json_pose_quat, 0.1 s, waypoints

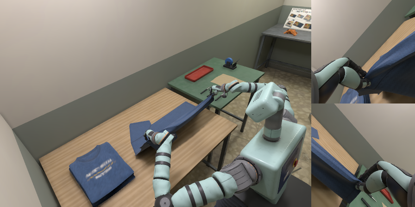R 574 -304 202, 34 0 -94, 94 1 34, 2, tips 14 29 105, 18 42 105, 3 44 106. L 568 307 200, 34 0 -94, -94 0 -34, 1, tips 13 -29 105, 18 -43 106, 1 -42 105. Base. Camera -49 726 1027, 62 -49 -61, -66 -75 -7
{"right": {"position": [0.574, -0.304, 0.202], "rotation": [0.122, 0.694, 0.699, 0.123], "gripper": 0.002, "thumb": [0.014, 0.029, 0.105], "index": [0.018, 0.042, 0.105], "middle": [0.003, 0.044, 0.106]}, "left": {"position": [0.568, 0.307, 0.200], "rotation": [0.124, -0.697, 0.695, -0.123], "gripper": 0.001, "thumb": [0.013, -0.029, 0.105], "index": [0.018, -0.043, 0.106], "middle": [0.001, -0.042, 0.105]}, "base": [0.000, 0.000, 0.000]}

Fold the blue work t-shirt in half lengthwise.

{"right": {"position": [0.556, -0.305, 0.268], "gripper": 0.000, "thumb": [0.017, 0.064, 0.086], "index": [0.015, 0.019, 0.092], "middle": [0.004, 0.032, 0.099]}, "left": {"position": [0.550, 0.306, 0.266], "rotation": [0.124, -0.698, 0.696, -0.118], "gripper": 0.000, "thumb": [0.017, -0.065, 0.086], "index": [0.014, -0.018, 0.091], "middle": [0.005, -0.032, 0.099]}}
